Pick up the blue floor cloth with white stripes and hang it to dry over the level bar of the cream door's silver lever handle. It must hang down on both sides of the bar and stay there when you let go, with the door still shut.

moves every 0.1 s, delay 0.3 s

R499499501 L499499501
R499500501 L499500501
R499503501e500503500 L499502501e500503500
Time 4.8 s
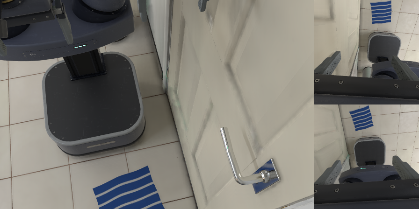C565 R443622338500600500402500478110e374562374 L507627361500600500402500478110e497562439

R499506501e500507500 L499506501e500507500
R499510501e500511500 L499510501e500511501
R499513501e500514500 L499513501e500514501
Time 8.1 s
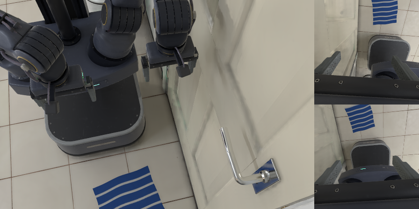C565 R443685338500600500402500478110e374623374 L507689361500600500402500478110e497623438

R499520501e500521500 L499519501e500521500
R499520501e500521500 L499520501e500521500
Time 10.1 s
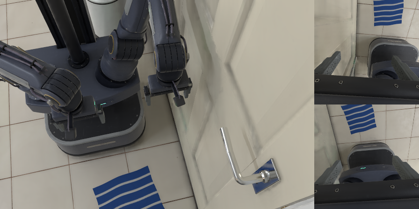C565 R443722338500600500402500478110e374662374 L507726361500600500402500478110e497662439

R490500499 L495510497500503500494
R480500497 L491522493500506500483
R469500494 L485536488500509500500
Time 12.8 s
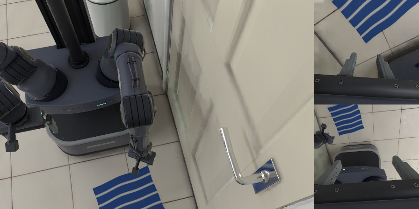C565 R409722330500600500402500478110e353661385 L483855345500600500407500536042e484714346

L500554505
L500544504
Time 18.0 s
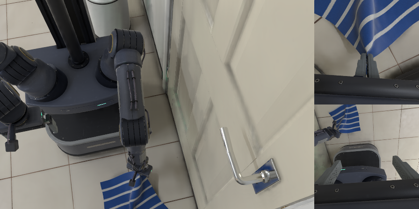C565 R409722330500600500402500478110e353661385 L479879338500600500409500541002e480745341

L498444491e521451516
L500442492500500500500e522451520
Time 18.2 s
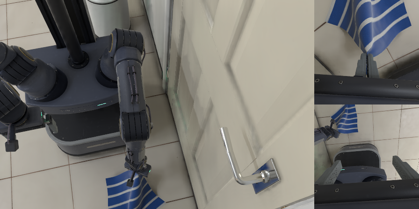C565 R409722330500600500402500478110e353660385 L478867336500600500409500541002e481734341

L502443493499500499500e518454522
L505444493497500495500
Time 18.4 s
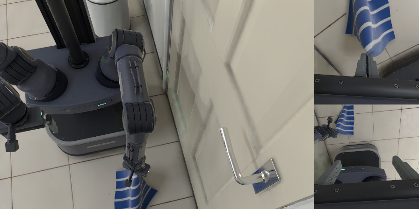C565 R409722330500600500402500478110e353661385 L477856334500600500409500541002e485723344

L508443493495499491500
L510443495495499488500
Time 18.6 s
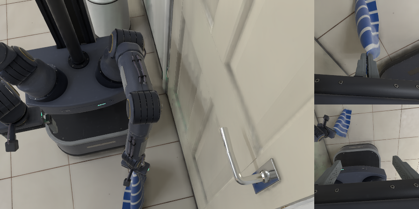C565 R409722330500600500402500478110e353661385 L477844332500600500409501541002e489712348

L512443496494499487500
L514443497494499487500
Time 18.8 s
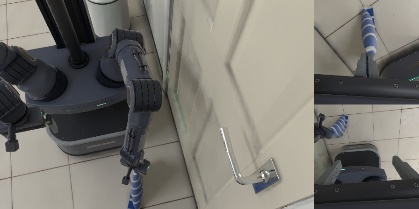C565 R409722330500600500402500478110e353661385 L479832330505600497409506541002e490702352

L516443498494499487500
L517444499494498488500
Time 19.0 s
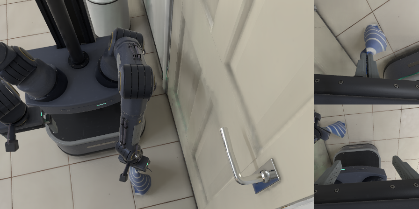C565 R409722330500600500402500478110e353661385 L481820329513599493409515540002e485691358

L516444498494499488500
L516442498494499487500
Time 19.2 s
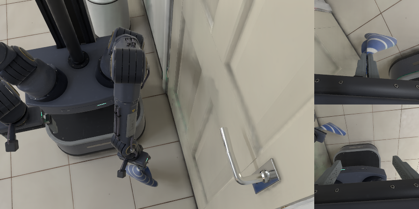C565 R409722330500600500402500478110e353661385 L484808329522597489411525538002e480682365

L516444499494499487500
L517443499494499487500
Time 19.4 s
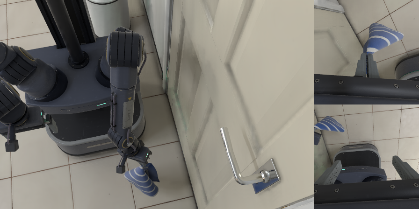C565 R409722330500600500402500478110e353661385 L487797329530594485413534536002e478675373

L517442498494499487500
L516442498494498487500
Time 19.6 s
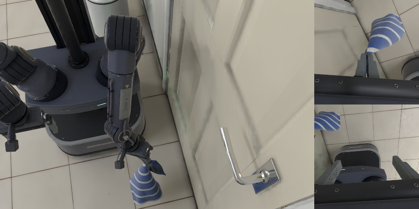C565 R409722330500600500402500478110e353661385 L490785328539590481416543534002e477669381

L516442498494499487500
L516442499494499487500
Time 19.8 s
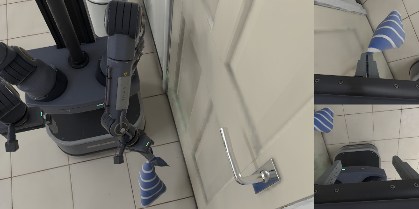C565 R409722330500600500402500478110e353661385 L494773328547586478420551531002e477665389

L516442499493499488500
L516440498493499487500
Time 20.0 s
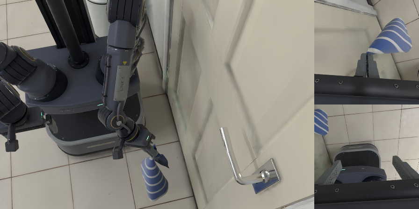C565 R409722330500600500402500478110e353661385 L497761327554580475425560528002e478662397

L516442499494499487500
L515442499494498487500
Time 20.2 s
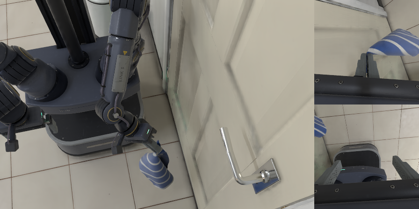C565 R409722330500600500402500478110e353661385 L501749327561574472430567525002e480660403

L516440499493498487500
L516441499494499487500
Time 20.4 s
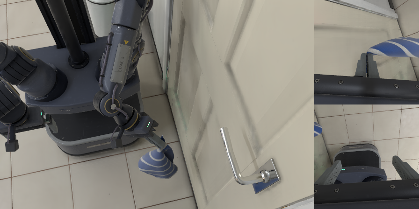C565 R409722330500600500402500478110e353661385 L504737327567567469436574522002e483659410

L515440499494499487500
L515440499494499487500
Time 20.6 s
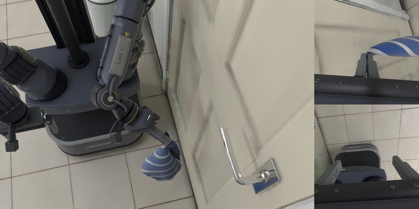C565 R409722330500600500402500478110e353661385 L507725327573560467442580517002e485659414

L514439499493499487500
L515440499493499487500
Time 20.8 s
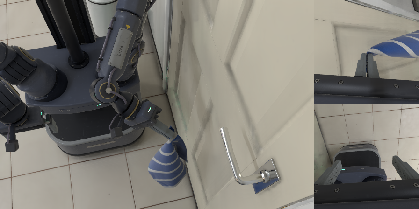C565 R409722330500600500402500478110e353661385 L510713327578552465450585514002e487659417

L514440499493499487500
L515440500494499486500
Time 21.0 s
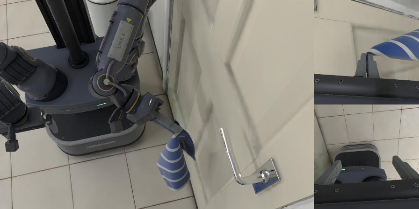C565 R409722330500600500402500478110e353661385 L513701327583543464457590510002e489659420

L516440500494499487500
L519443502495499489500
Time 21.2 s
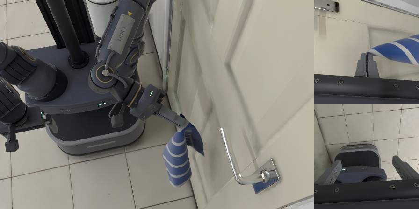C565 R409722330500600500402500478110e353661385 L516689326586534462465594505002e490659422

L524445503496500492500
L529449506497500495500
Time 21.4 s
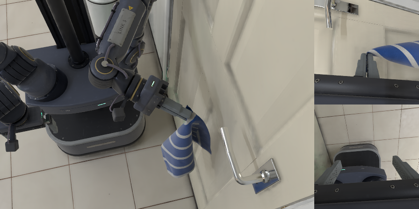C565 R409722330500600500402500478110e353661385 L520677326589525462474597501002e491659423

L531456507
L526466506
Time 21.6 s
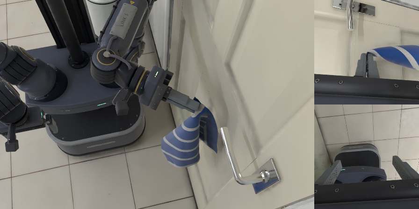C565 R409722330500600500402500478110e353661385 L524665327591517462480598498002e492659424

L519476504
L509487503
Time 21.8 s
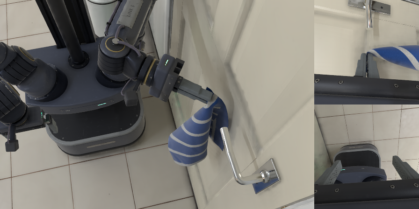C565 R409722330500600500402500478110e353661385 L530655328591515462483598496002e494660425

hold
L499499501
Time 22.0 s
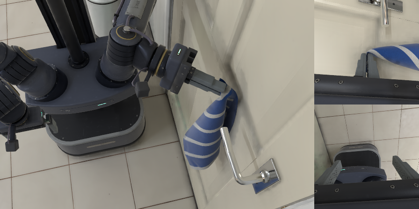C565 R409722330500600500402500478110e353661385 L535649329591515462483598496002e495660426

hold
hold
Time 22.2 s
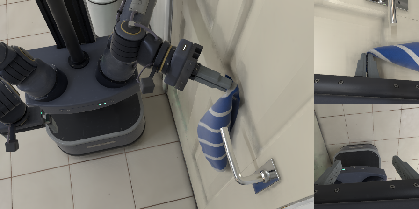C565 R409722330500600500402500478110e353661385 L537647329591514461483598496002e495660426

hold
hold
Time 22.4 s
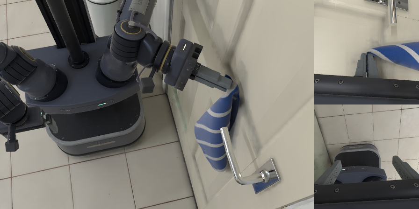C565 R409722330500600500402500478110e353661385 L537647329591514461483598496002e495660426

L499500501
hold
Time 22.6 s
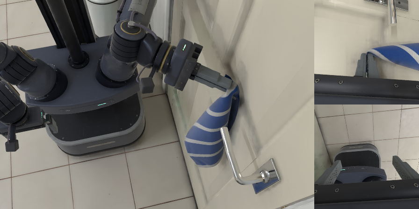C565 R409722330500600500402500478110e353661385 L537647329591514461483598496002e495660426

L499499501
hold
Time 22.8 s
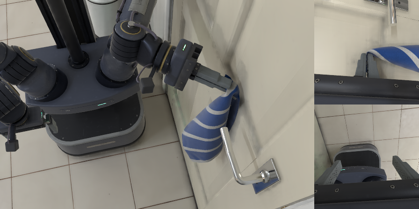C565 R409722330500600500402500478110e353661385 L537647329591514461483598496002e495660426

hold
hold
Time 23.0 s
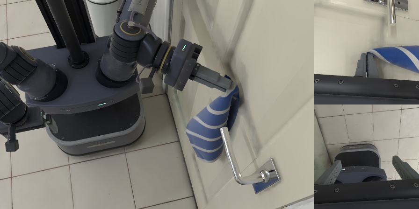C565 R409722330500600500402500478110e353661385 L537647329591514461483598496002e495660426

hold
hold
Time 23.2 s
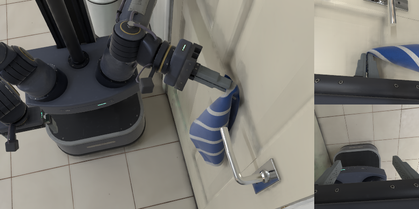C565 R409722330500600500402500478110e353661385 L537647329591514461483598496002e495660426

hold
hold
